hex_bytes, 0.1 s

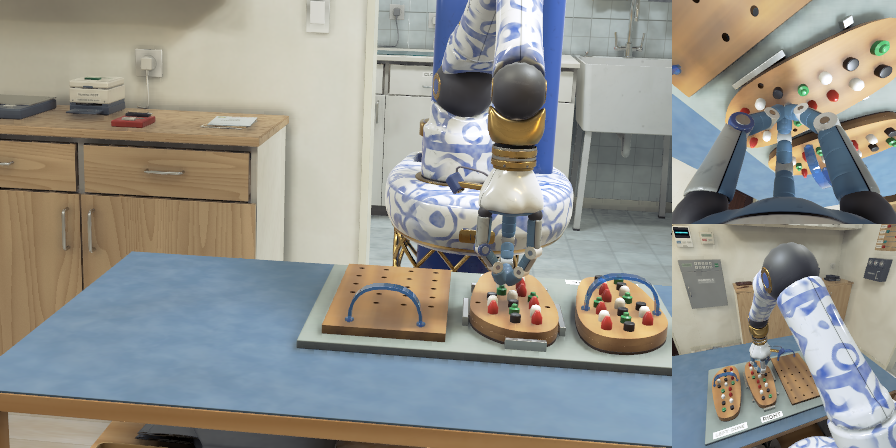R 245 396 1361, 0 100 -1, 94 0 35, 0, tips 0 -6 147, 6 4 147, -6 4 147. Base. Camera 1269, 1 24 97, 100 -3 0

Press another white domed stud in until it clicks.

7F980584E800800800FD6800800800800800800800800800800800800
